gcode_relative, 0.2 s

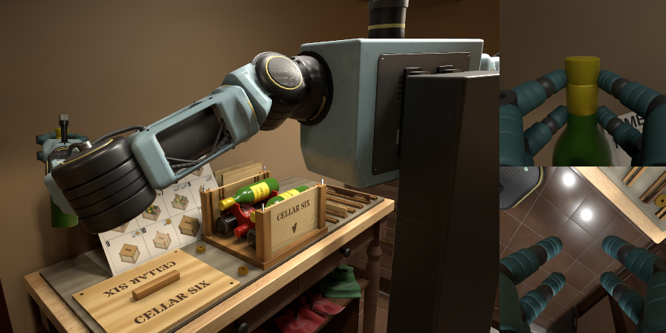R 345 -407 245, 0 0 -100, 81 -58 0, 32, tips 18 -24 131, 19 24 131, -19 24 131, -19 -24 131. L 558 505 363, 100 -6 7, -5 -99 -14, 20, tips 19 18 130, 19 -19 130, -19 -18 131, -19 18 130. Base. Camera -405 561 533, 83 -49 -27, -52 -85 -3

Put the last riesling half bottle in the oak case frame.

T1 G91 G1 X-0.4 Y0.0 Z0.1 A0.0 B0.0 C0.0 S32.6
T2 G91 G1 X-10.9 Y-41.7 Z-11.3 A2.2 B6.8 C-1.0 S5.6
